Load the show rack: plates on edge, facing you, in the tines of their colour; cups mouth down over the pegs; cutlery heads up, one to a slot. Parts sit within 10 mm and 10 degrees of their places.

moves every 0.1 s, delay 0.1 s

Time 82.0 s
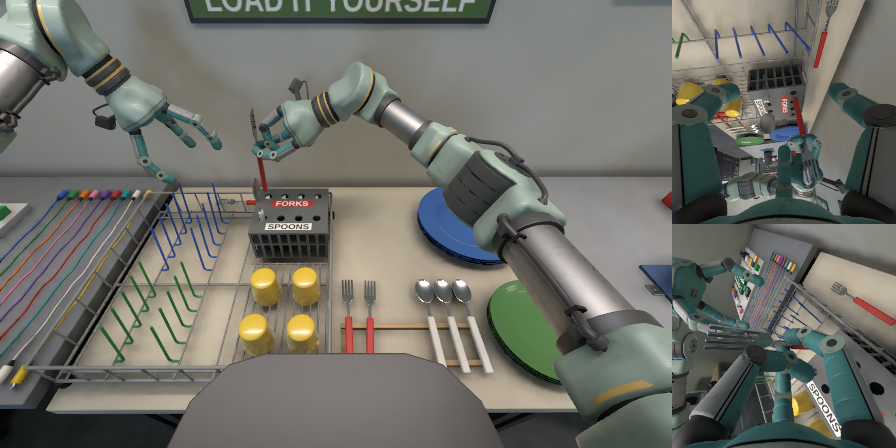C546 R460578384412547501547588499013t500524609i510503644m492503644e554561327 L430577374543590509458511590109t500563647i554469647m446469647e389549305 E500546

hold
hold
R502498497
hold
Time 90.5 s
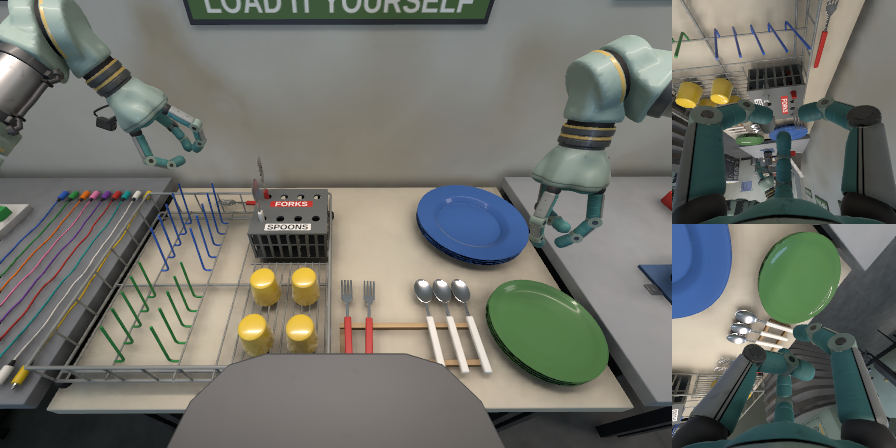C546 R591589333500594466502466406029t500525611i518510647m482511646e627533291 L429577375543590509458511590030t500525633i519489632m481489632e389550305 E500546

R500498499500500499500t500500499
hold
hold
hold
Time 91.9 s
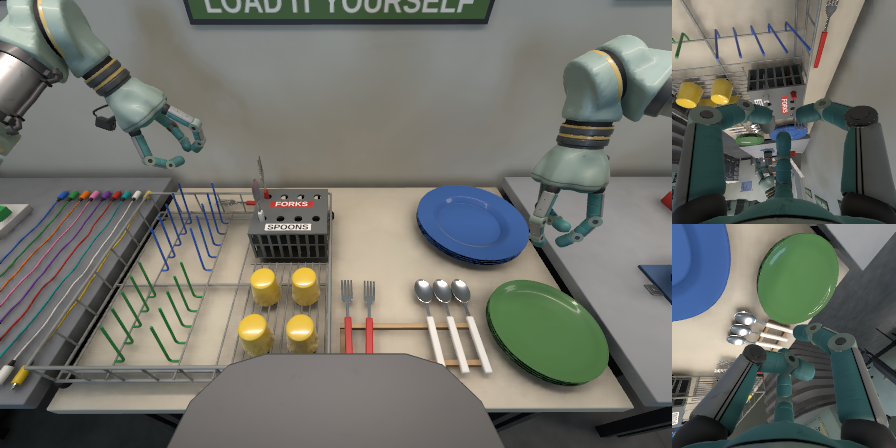C546 R591589333501594466501466406029t500526611i518510647m482511646e626532292 L429577374543590509458511590030t500523633i519488633m481488632e389550305 E500546

Rt500500499 B495505477
B492508465
B489512454
Rt500500501 B486515444
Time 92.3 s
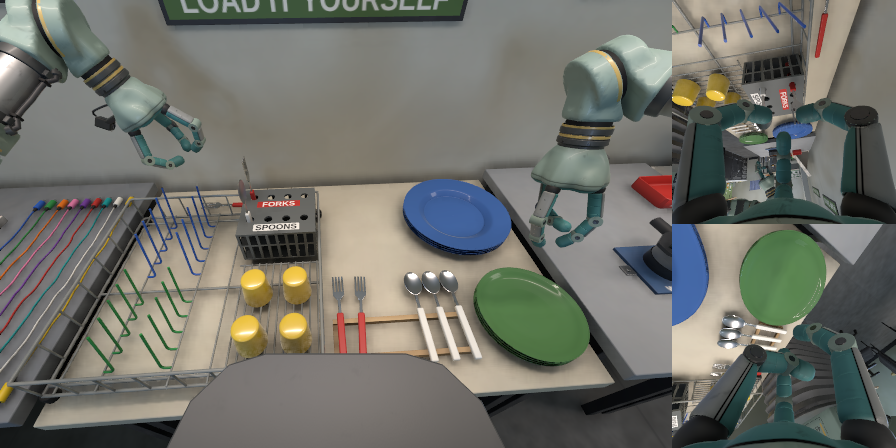C546 R591589333501594466501466406029t500526610i518510647m482511646e625532294 L429577374543590509458511590030t500523633i519488633m481488632e388550303 E500546

B484516436
B483517430
B483519425
Rt500500499 B482520422
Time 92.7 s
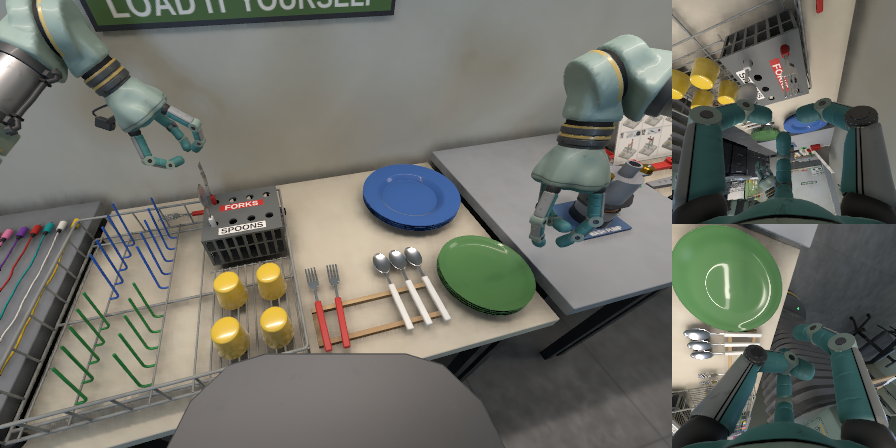C546 R591589333501594466501466406029t500526612i518510647m482511646e625532297 L429577374543590509458511590030t500523633i519488633m481488632e387550303 E500546

B482520422
B482520423
B483519426
B484517432
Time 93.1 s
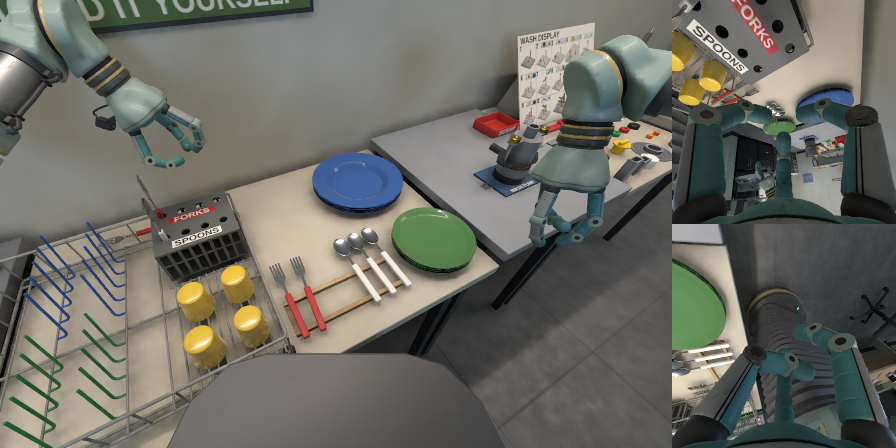C546 R591589333500594466501466406029t500526611i518510647m482511646e625532297 L429577374543590509458511590030t500523633i519488633m481488632e388550303 E500546

B486515440
B488513448
B490511457
Rt500500499 B492508469
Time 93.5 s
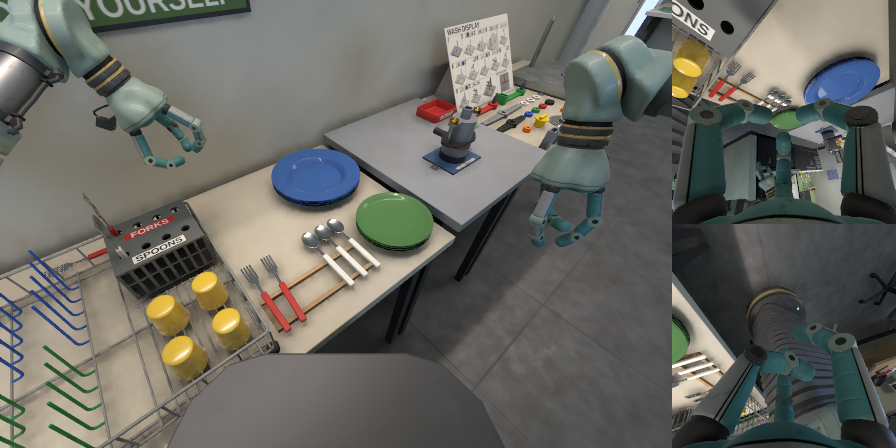C546 R591589333500594466501466406029t500526611i518510647m482511646e626532295 L429577375543590509458511590030t500523633i519488633m481488632e388550304 E500546

Rt500499500 B495505481
Rt500500501
hold
hold
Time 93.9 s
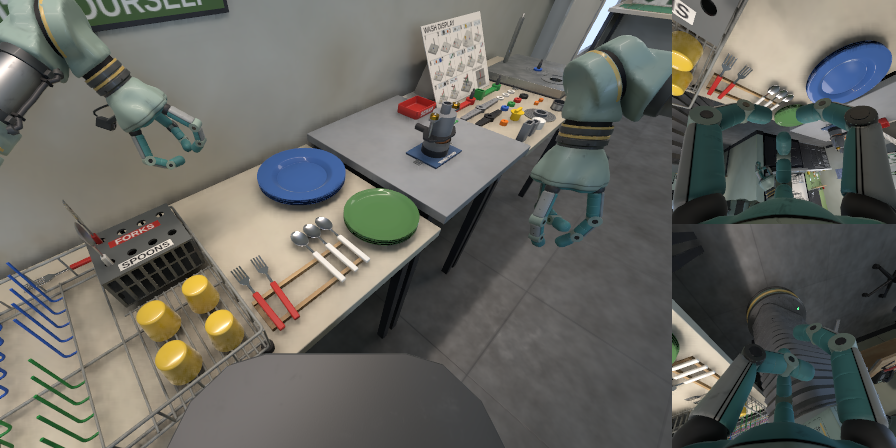C546 R591589333501594466501466406029t500525611i518510647m482511646e626532292 L429577375543590509458511590030t500523633i519488633m481488632e389550306 E500546

hold
Rt500500499
hold
hold
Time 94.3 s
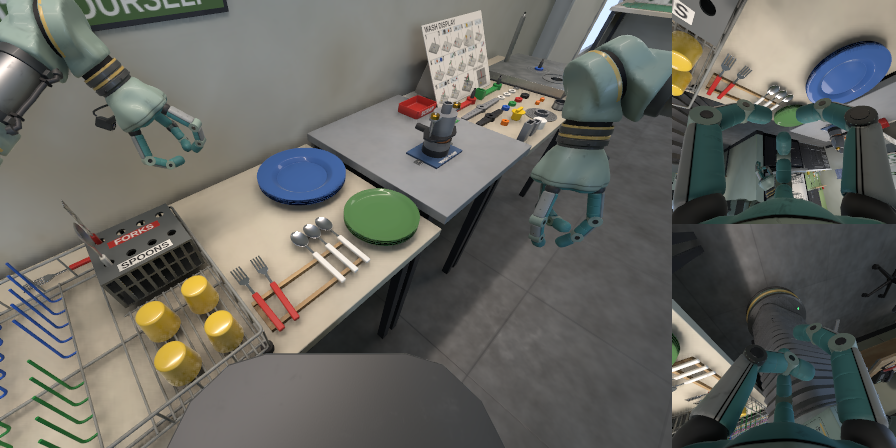C546 R591589333501594466501466406029t500526611i518510647m482511646e626532292 L429577374543590509458511590030t500523633i519488633m481488632e389550305 E500546

Rt500500501
hold
hold
hold
Rt500500499
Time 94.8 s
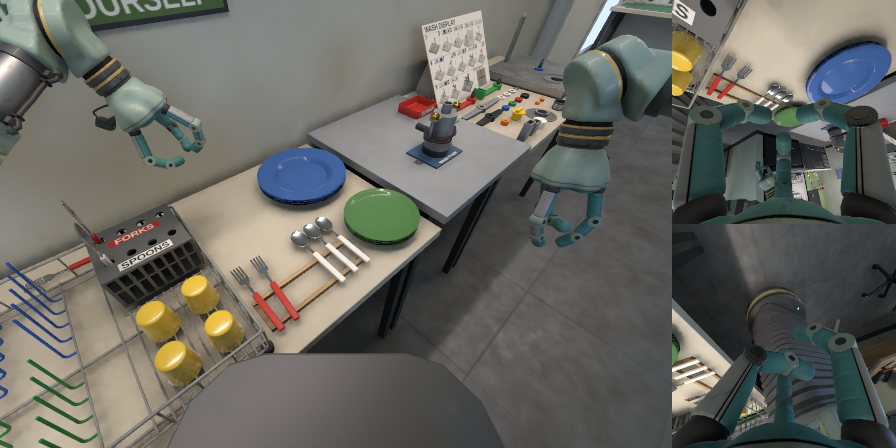C546 R591589333501594466501466406029t500526611i518510647m482511646e626532292 L429577374543590509458511590030t500523633i519488633m481488632e389550305 E500546

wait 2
R500502499t500500501 L500502499
R500508499t500500501e498510503 L500508499e503509502
R500517499e498519503 L500518498e503518502
R500525499e498526503 L500525498e503526502
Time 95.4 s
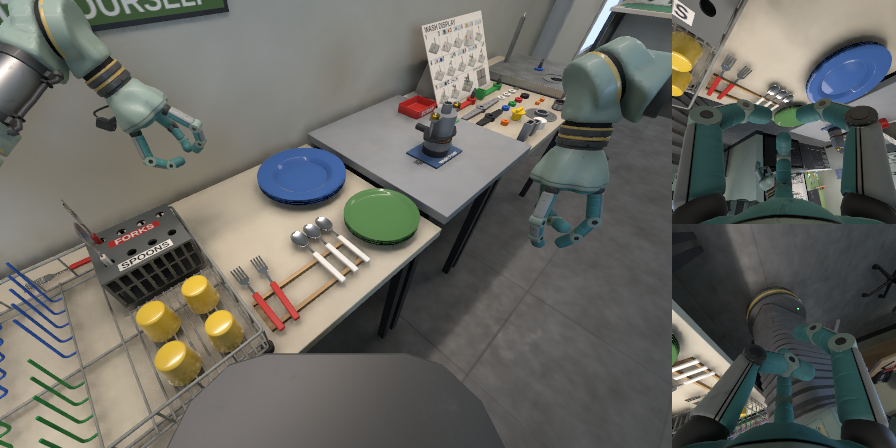C546 R591590333501594466501466406029t500526611i518510647m482511646e626533292 L429577375543590509458511590030t500523633i519488633m481488632e389551305 E500546

R500527499t500500499e498528503 L500527499e503528502
R500523499e498525502 L500523499e503525503
R500515498e498518502 L500515499e503517503
hold
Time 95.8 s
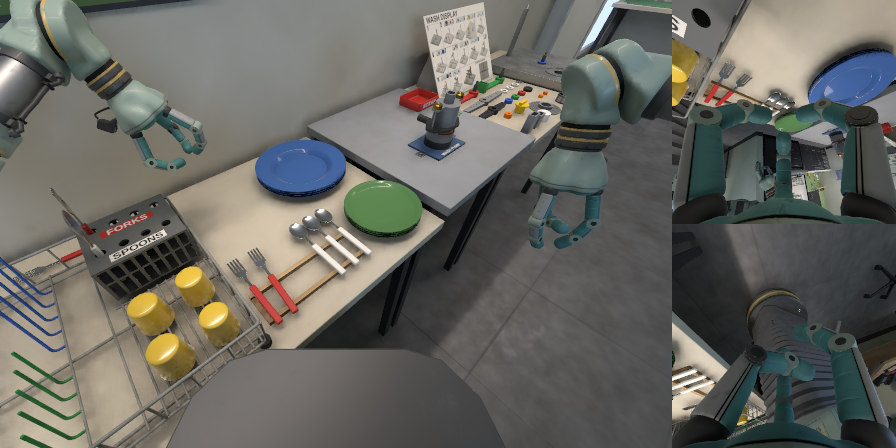C546 R591590333501594466501466406029t500526611i518510647m482511646e626533292 L429578374543590509458511590030t500523633i519488633m481488632e389551305 E500546

Rt500500501
R499500499
hold
Rt500500499
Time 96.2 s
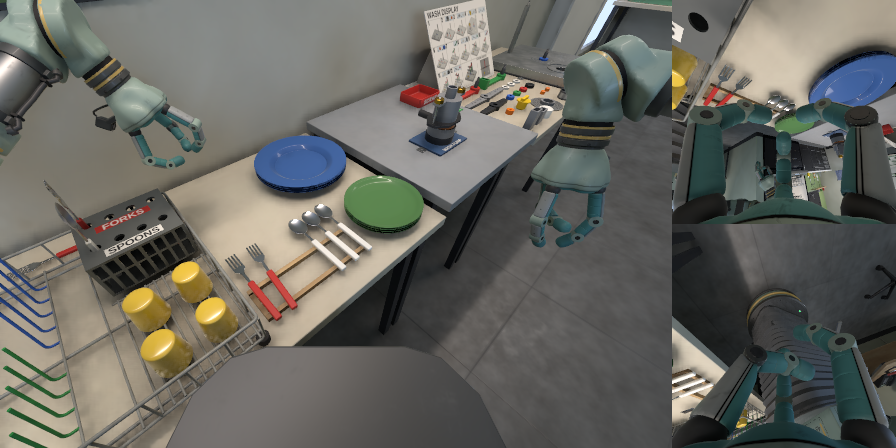C546 R591589333501594466501466406029t500526611i518510647m482511646e626532292 L429577375543590509458511590030t500523633i519488633m481488632e389550305 E500546

R500499499
L494499498500500501500
Rt500500501 L476500495499500503500
L455504493497502506500
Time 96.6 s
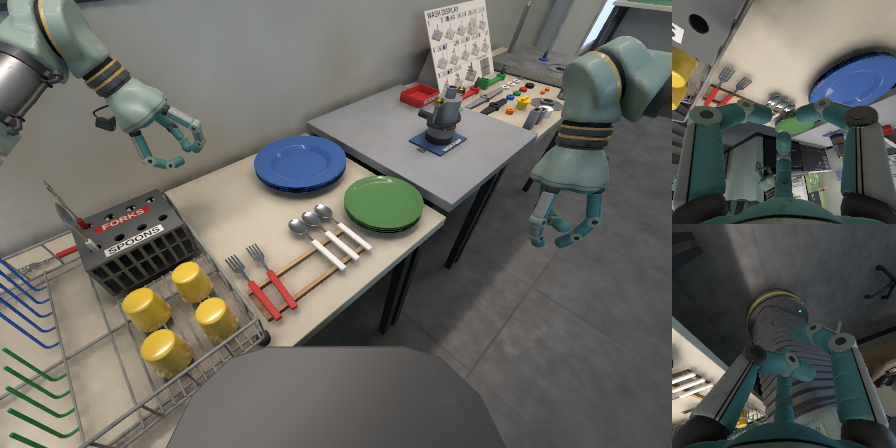C546 R591589333501594466501466406029t500526610i518510647m482511646e626533292 L428577374543590509458511590030t500523633i519488633m481488632e389550305 E500546

L438512492495506512500
L429520491492511518500
Rt500500499 L425526490491515523500
L424528488492513524500
